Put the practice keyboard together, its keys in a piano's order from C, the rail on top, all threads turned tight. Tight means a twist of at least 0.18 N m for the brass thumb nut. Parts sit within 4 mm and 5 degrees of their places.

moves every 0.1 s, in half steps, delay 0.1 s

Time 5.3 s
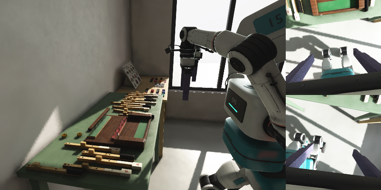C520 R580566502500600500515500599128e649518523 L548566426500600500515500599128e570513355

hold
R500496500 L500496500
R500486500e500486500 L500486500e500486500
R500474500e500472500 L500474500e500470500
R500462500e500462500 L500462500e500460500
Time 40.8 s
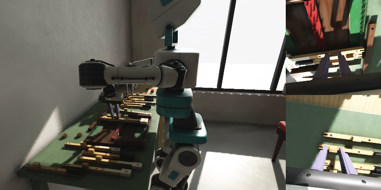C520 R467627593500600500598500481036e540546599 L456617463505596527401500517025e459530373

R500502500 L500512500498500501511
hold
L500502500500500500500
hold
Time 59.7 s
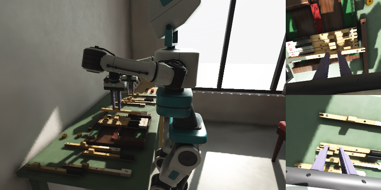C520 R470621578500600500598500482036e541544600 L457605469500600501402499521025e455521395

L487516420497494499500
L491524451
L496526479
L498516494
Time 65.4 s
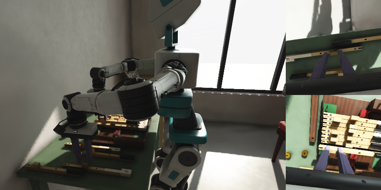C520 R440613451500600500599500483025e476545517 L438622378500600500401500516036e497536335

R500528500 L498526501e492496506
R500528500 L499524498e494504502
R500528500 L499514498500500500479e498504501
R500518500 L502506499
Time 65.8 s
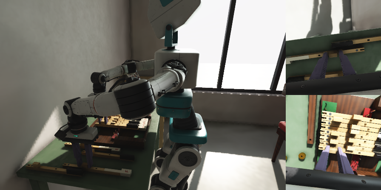C520 R440619451500600500599500483025e477549517 L438627378500600500401500516036e495535336

R500512500500500500511
hold
hold
hold
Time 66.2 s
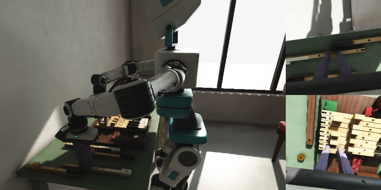C520 R440621451500600500599500483027e477550516 L438628378500600500401500516025e495535336

hold
hold
L500498500
L500488500
R500498500 L499472503
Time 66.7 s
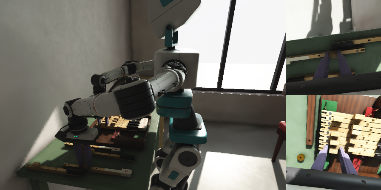C520 R440621451500600500599500483036e477550516 L438627378500600500401500516025e495535336

R500486500 L500446507
R502472506 L504424517
R508466533 L511426545
R513470563 L517440573
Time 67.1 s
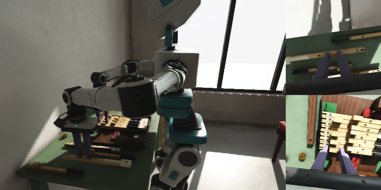C520 R440617452500600500599500483036e477549517 L439615381500600500401500516025e497534335

R517484590 L519456590
R522496601 L521472597e448468534
R522500605 L523484600
R522500605 L523490603
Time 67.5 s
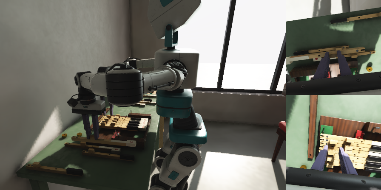C520 R444614472499600500599501483036e477547537 L443606401500600499401500516025e488529340

R522500605 L523496603
R522500605 L523500603
R522502605 L523504603e438478570
R522502605 L522506601e441478578
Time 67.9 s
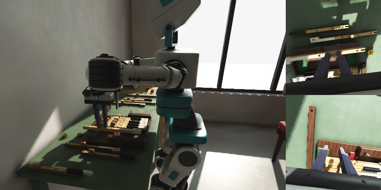C520 R449614495499600500599501483036e485547559 L448606423500600500401500516025e475524352

R522500605 L520510595
R521500604 L519514583
R521500604 L513520556
R522500605 L507522529
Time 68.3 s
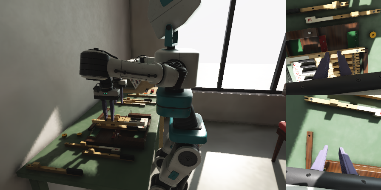C520 R454614518499600500599501483036e497546577 L453608443500600499401500516025e463521369

R522500605
R521500604 L500504500
R521500604
R522500605
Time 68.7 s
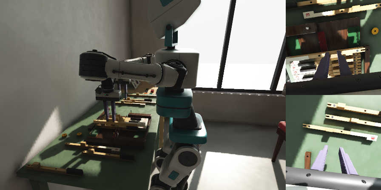C520 R459614541500600500599500483036e514545590 L453611445500600500401500516025e461522373

R522502605
R523506603
R520516595
R517526583500500500500
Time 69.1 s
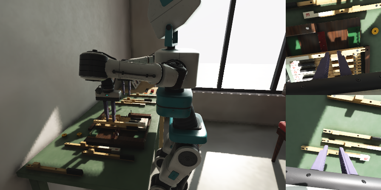C520 R464615564500600500599500483036e530544597 L453611445500600500401500516025e461523373

R509530554
R504528524
R502518506
hold
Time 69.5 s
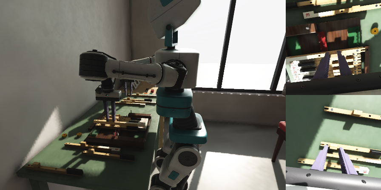C520 R466621574500600500599500483036e536545599 L453611445500600500401500516025e461522373

hold
hold
R499508498 L499510503
R499516498 L501522504
R500524500 L501528504
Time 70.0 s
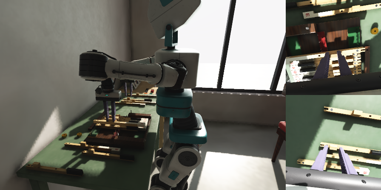C520 R466622573500600500599500483036e536545599 L453612445500600500401500516025e461523373

R500528500 L501530502
R500522500 L500528500
R500514500500500500479 L500526500
L500520500
